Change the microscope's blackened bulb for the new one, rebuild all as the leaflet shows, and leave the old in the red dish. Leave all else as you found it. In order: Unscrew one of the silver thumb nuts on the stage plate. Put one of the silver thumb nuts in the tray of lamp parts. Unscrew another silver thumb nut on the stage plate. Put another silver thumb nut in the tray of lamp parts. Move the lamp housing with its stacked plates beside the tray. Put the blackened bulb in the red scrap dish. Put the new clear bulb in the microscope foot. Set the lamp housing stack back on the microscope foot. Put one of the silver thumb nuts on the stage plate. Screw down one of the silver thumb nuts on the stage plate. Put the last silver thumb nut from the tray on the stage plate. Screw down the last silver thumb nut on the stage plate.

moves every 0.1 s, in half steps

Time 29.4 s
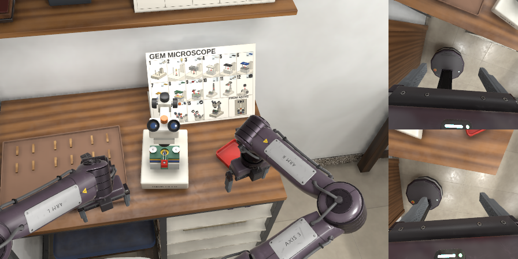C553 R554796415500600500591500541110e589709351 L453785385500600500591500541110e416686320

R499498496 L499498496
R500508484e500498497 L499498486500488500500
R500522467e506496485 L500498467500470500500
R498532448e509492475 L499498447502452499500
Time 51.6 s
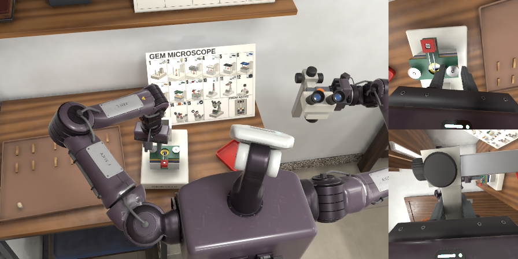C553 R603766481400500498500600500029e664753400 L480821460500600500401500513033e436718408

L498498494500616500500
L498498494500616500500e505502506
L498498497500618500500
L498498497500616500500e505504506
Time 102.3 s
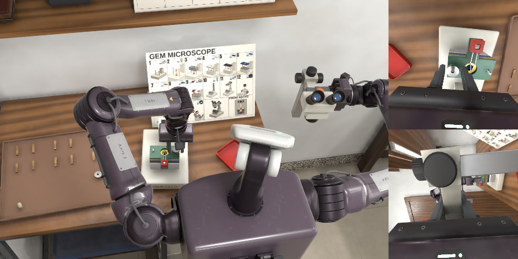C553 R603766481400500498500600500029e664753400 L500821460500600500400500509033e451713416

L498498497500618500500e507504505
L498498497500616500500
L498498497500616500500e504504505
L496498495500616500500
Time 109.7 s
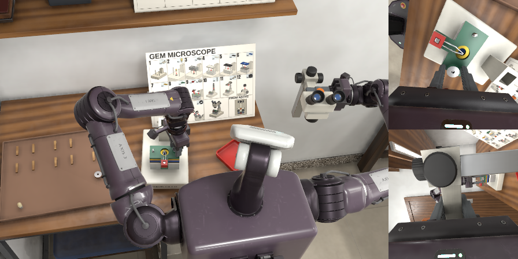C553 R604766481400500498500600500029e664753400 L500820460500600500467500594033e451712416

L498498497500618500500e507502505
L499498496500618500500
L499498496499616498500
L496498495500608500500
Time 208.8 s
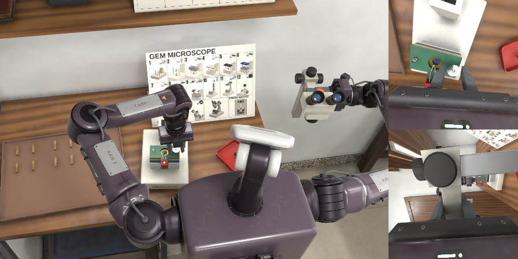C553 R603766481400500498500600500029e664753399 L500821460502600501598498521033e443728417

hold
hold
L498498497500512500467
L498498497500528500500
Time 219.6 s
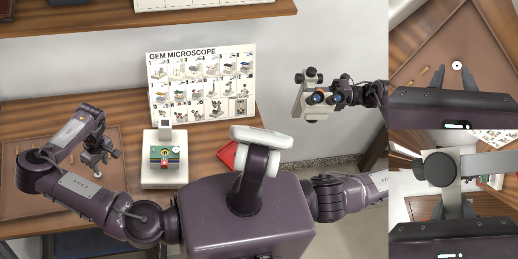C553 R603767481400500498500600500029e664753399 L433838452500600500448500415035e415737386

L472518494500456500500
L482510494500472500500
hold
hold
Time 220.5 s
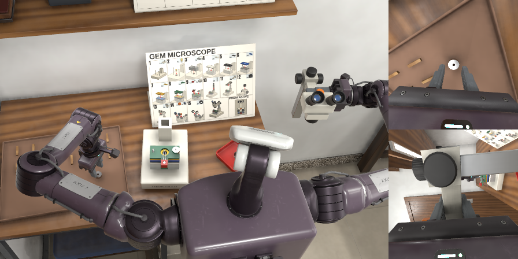C553 R603766481400500498500600500029e664753399 L430844451500600500463500407035e415740386

L496532495
L496526495
L499520496
L499512496
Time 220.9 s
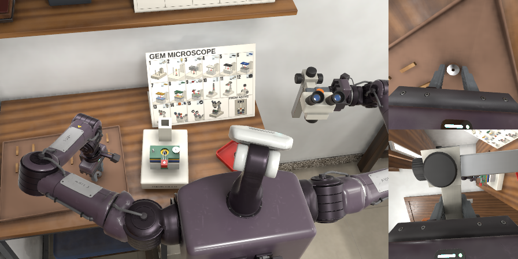C553 R603766481400500498500600500029e664753399 L430850451500600500463500407035e415742388

hold
hold
hold
L499498496501500502465
hold
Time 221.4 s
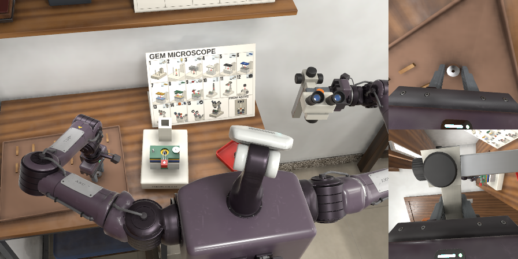C553 R603766481400500498500600500029e664753399 L430851451500600500463500407035e415743388

hold
hold
hold
hold
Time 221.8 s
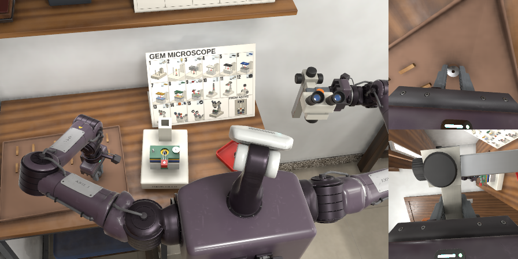C553 R603766481400500498500600500029e664753399 L430850451499600500463500407023e415743388

L496484495502494499500
L498460497502486499500
L508444497500468500500
L523442500499446498500e501480504
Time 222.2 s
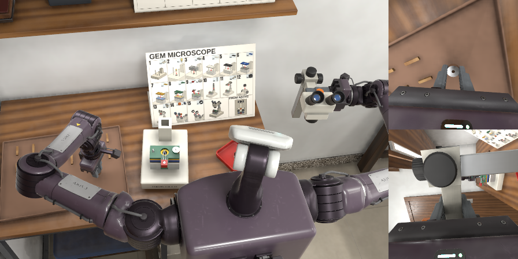C553 R603766481400500498500600500029e664753399 L431843451500600501475501403023e414741385

Re498496504 L535448503499434498500
L542452505500430500500e509490518
L547454504500430500500e512490521
L549452507499430498500e513488526
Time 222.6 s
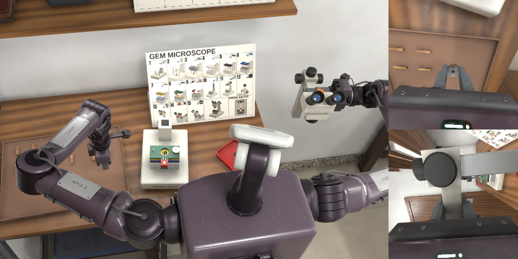C553 R603766481400500498500600500029e664752399 L440832453500600501527501404023e415738387

Re498504504 L549456504499430498500e517476528
L549456504500428500500e522460531
L549456504500428500500e524460530
L552460505499428498500e525466531
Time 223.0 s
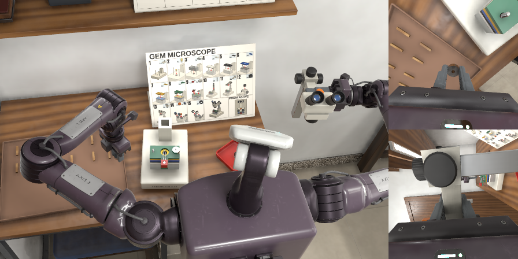C553 R603766481400500498500600500029e664753399 L452823455500600500573501431023e419731392

L555468505499428498500e527472535
L556474507502430499500e531474536
L556478507502430499500e534474537
L558482505500428500500e535480538
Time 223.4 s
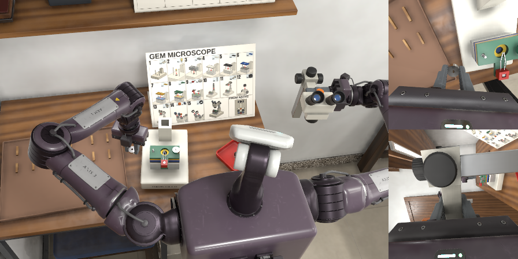C553 R603767481400500498500600500029e664753399 L465817457500600500598500479023e424724398

L559488507500430500500e534492540
L559494507500434497500e534502540
L551500506500444497500e526510533
L535506503502458499500e521514527
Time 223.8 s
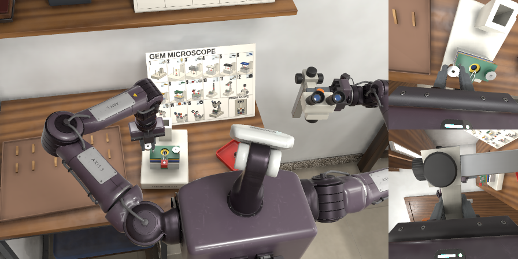C553 R604767481400500498500600500029e664753399 L478816460500600500596500527023e431724406

L518508501502474499500e515512519
L506504498e513504513
L498500494500498500500e509500508
hold
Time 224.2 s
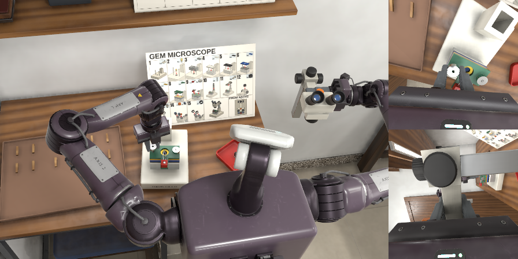C553 R603767481400500498500600500029e664753399 L480817460500600500592500539023e432725407

hold
hold
L498500497
L499502496
L499504496
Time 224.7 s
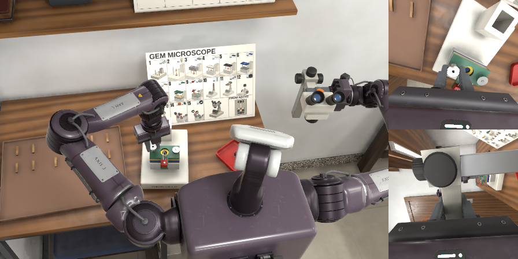C553 R603767481400500498500600500029e664753399 L481817460500600500592500539023e432725408

L498506494
L496508495
L498508497
L499508496
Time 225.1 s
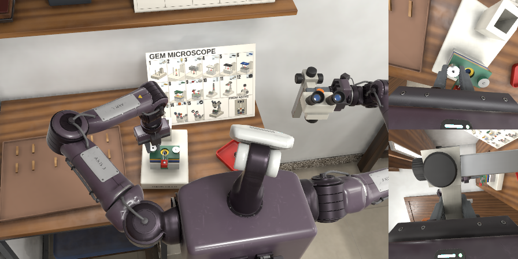C553 R603766481400500498500600500029e664753399 L481820460500600500592500539023e432726408

L499508496
L496506495
hold
hold
hold
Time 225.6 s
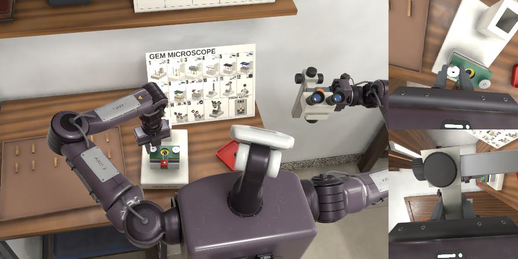C553 R604766481400500498500600500029e664753399 L481821460500600500592500539023e432727408

L498502497502510499500
L498502497500526500500
L498502497500562500500
L498502497502598499500e512482506
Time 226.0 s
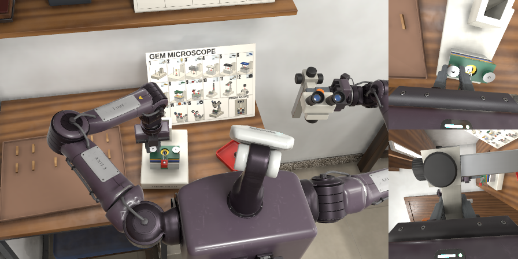C553 R603766480400500498500600500029e664753399 L481821460500600500599500515023e433726408

L498502497500616500500
L498502497501618502500
L498502497502618499500e514482504
L498502497500618500500
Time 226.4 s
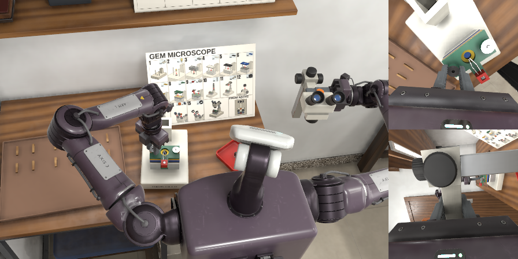C553 R603766481400500498500600500029e664753400 L481821460500600500567500425023e435721408

L499502496501618502500
L499502496500618500500
L499502496500618500500
L499502496502618499500e504506505
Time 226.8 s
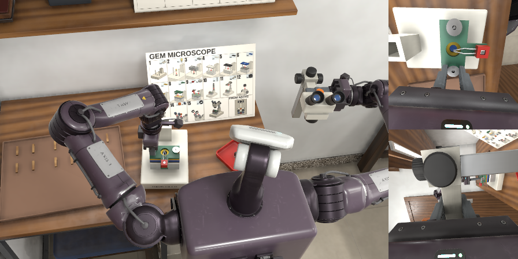C553 R603766481400500498500600500029e664753400 L481821460500600500484500401023e437717408

L499502496500618500500
L499502496500618500500e503508508
L499502496502620499500
L499502496502618499500e505506506
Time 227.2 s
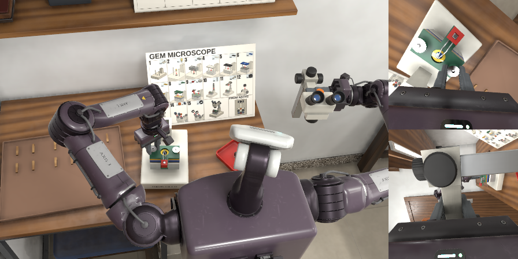C553 R603766481400500498500600500029e664753399 L481821460500600500413500451023e436718408

L499502496500618500500
L499502496500618500500e502508506
L499502496500618500500
L499502496500618500500e502508506
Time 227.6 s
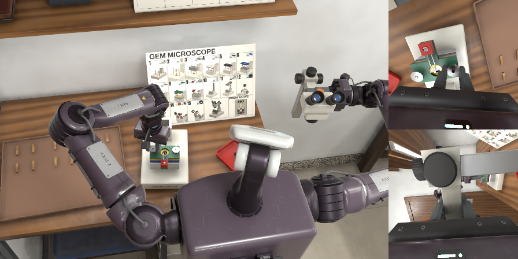C553 R603766481400500498500600500029e664753399 L481821460500600500407500537023e436718408

L499502496500618500500
L499502496500618500500e505504506
L498502497500618500500
L498502497500618500500e505504506
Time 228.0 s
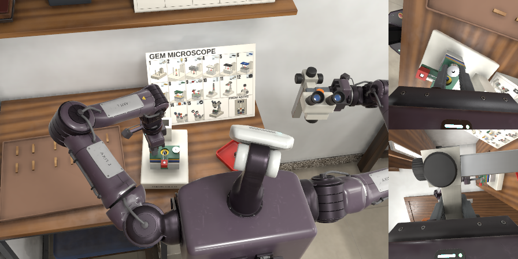C553 R603766480400500498500600500029e664753399 L481821460500600500470500596023e437718408

L498502497500618500500
L498502497500618500500
L498502497500618500500
L498502497500610500500
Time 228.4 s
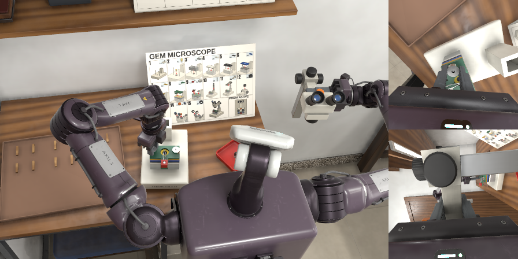C553 R603766480400500498500600500029e664753399 L481821460500600500546500589023e438715408

L498502497500570500500
hold
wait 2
L498498497
hold
